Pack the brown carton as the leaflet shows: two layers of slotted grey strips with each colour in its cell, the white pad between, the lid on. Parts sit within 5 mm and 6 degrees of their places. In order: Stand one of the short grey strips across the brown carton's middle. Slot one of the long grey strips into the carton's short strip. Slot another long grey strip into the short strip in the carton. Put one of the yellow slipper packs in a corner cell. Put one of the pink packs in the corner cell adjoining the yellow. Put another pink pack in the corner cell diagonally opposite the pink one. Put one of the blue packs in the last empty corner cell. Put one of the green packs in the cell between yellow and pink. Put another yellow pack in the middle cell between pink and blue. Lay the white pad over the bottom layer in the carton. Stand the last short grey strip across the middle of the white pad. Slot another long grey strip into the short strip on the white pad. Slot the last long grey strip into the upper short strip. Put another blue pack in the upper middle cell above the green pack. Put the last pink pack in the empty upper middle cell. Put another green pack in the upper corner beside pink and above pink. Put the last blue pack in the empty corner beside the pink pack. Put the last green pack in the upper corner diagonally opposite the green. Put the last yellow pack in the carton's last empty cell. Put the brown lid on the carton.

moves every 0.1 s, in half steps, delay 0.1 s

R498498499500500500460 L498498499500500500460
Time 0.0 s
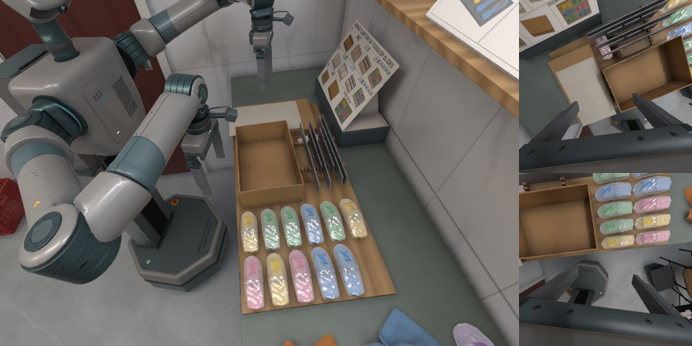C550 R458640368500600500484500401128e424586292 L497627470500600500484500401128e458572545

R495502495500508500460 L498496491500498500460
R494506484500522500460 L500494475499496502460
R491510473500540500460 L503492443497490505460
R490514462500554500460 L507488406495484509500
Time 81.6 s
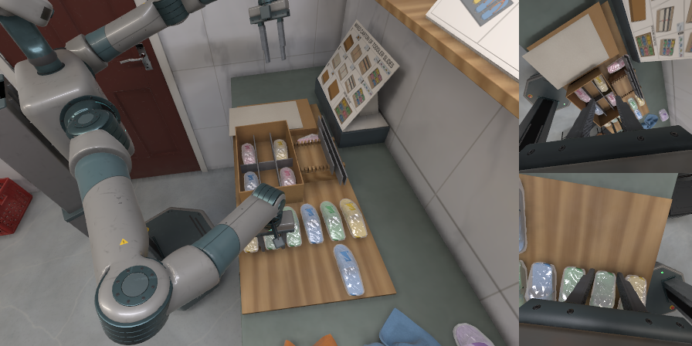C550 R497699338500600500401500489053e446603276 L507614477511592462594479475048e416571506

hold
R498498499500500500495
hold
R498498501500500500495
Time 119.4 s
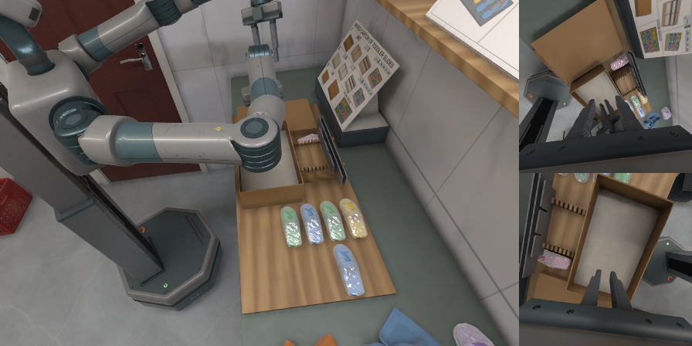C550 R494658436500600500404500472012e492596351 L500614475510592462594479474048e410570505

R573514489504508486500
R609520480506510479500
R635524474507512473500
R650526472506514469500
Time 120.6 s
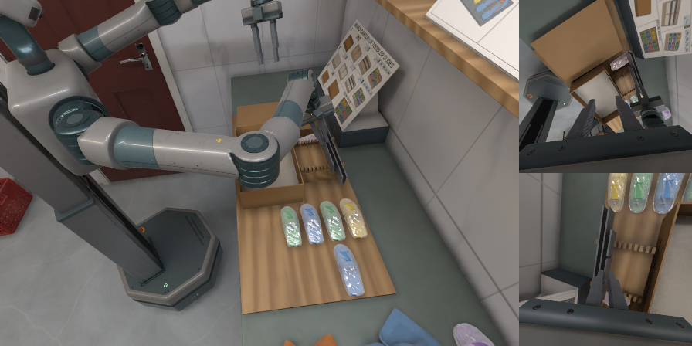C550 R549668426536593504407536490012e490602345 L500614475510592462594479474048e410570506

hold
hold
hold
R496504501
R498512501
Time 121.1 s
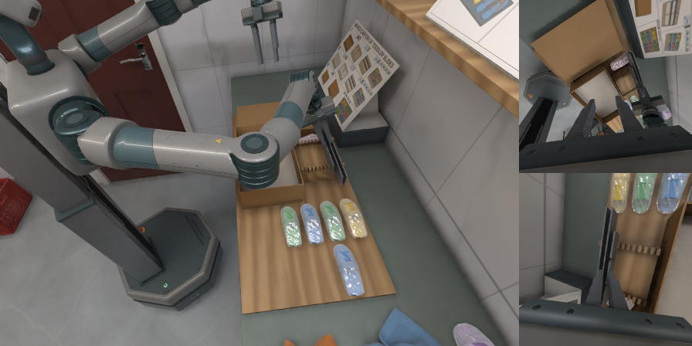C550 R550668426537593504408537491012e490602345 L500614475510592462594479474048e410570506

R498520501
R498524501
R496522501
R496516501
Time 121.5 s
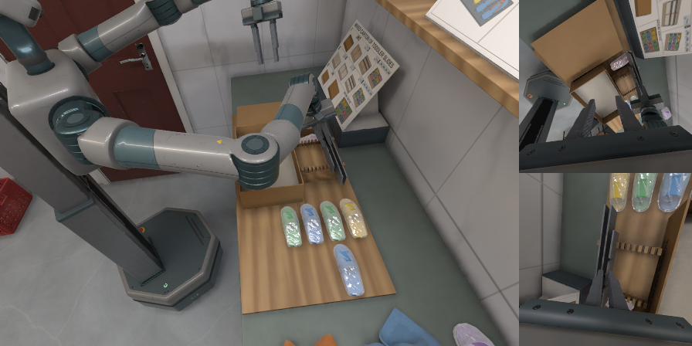C550 R550672426537593504408537491012e490604346 L500614475510592462594479474048e410570506

R494508500501500498500
R492502500
R490500499499500502500
R490500499498500506500
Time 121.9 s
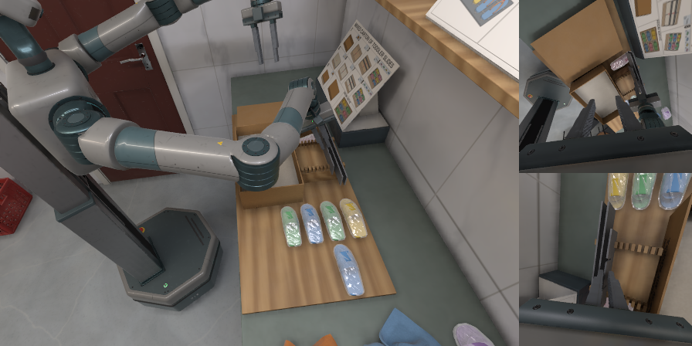C550 R550674426538593504408538491012e490604345 L500614475510592462594479474048e410570506

R490502499498500516500
R494500500497500528500
R494502500496500536500
R496502501496500538500
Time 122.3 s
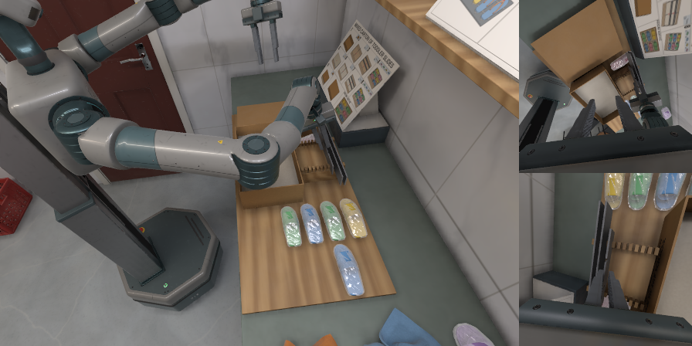C550 R549675426530595503405530491012e491604347 L500614475510592462594479474048e410570506

R498504499496500538500
R498506501496500536500
R499508502497500526500
R501506502
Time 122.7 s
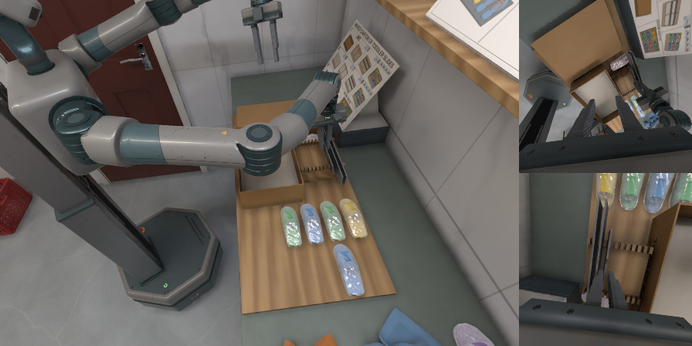C550 R549676426503600501401503490012e493605360 L500614475510592462594479474048e410570506

R502504501
hold
hold
hold
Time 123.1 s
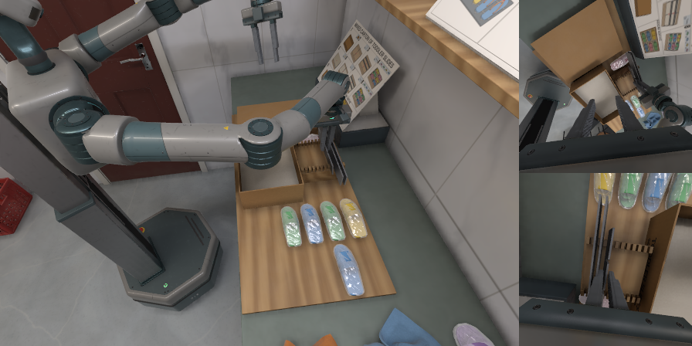C550 R549677426500600500401500490012e493605362 L500614475510592462594479474048e410570506

hold
R498498499500500500488
hold
hold
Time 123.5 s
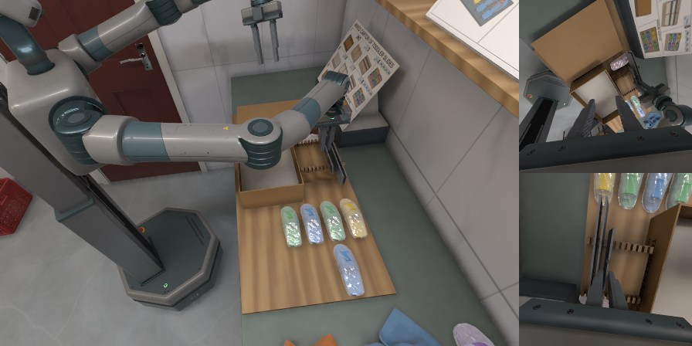C550 R550677426500600500400500490003e493605362 L500614475510592462594479474048e410570506

R494496500
hold
hold
R494488500
R494472500
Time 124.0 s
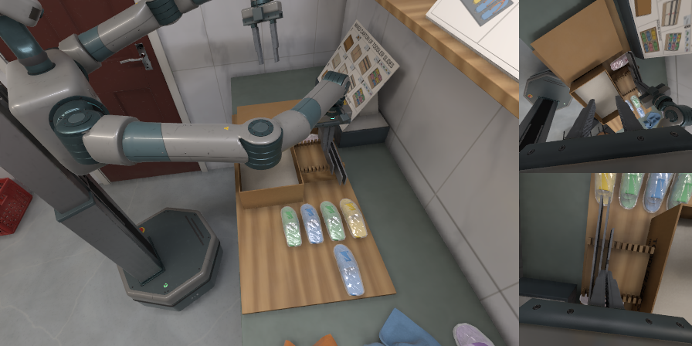C550 R550677426501600500401501490003e493605362 L500614475510592462594479474048e410570506

R494448500
R494426500
R484418500500492500500
R464424496500478500500
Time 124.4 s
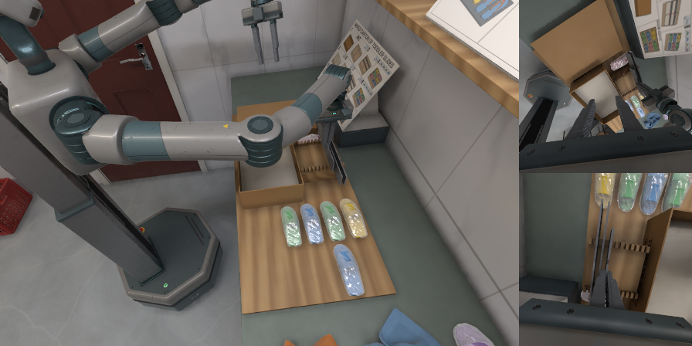C550 R550669426500600500401500490003e493600361 L500614475510592462594479474048e409570506

R435444495500460500500
R406468493500442500500
R387486490499428502500
R378496490499422502500
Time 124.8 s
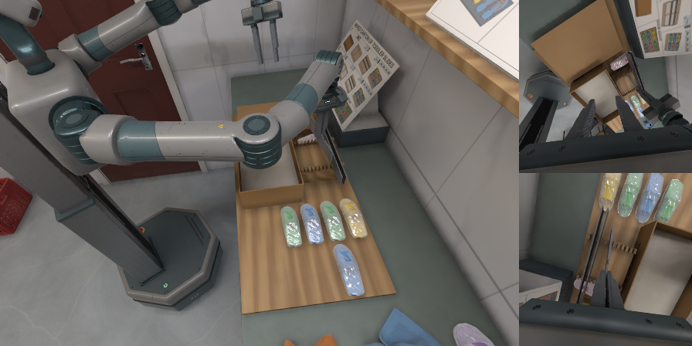C550 R541660425501600500405501470003e492598354 L500614475510592462594479474048e410570506

R376498490499422502500e489498449
R376500490499422502500
R376498491499422504500
R376498491499420504500
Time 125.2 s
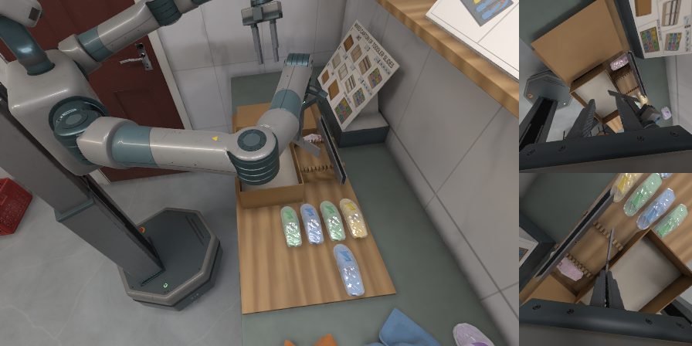C550 R517660423502600501433502426003e490597341 L500614475510592462594479474048e410571506

R380500491499424504500
R389502491499428502500
R411508493499444502500
R443518495499464502500
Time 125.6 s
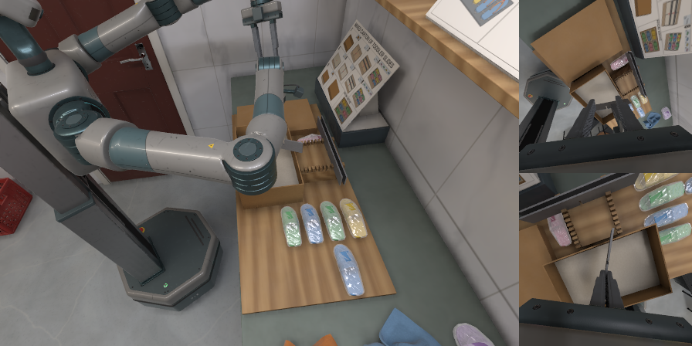C550 R500660422501600501468501405003e489598338 L500614475510592462594479474048e410570505

R471520499
L496500501
hold
hold
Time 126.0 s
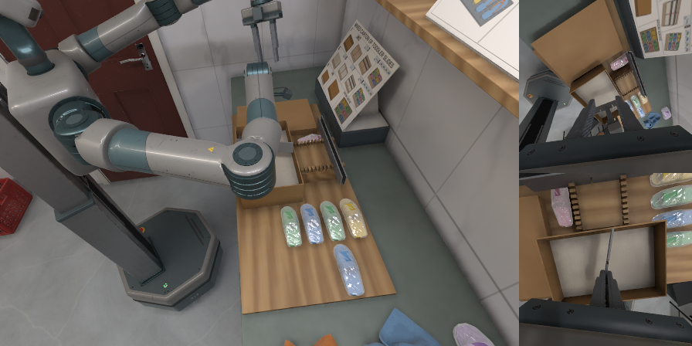C550 R493663421500600500483500401003e488600337 L500614475510592462594479474048e410571505

hold
R498508501500498500500
R499518502
R499526504500492500500
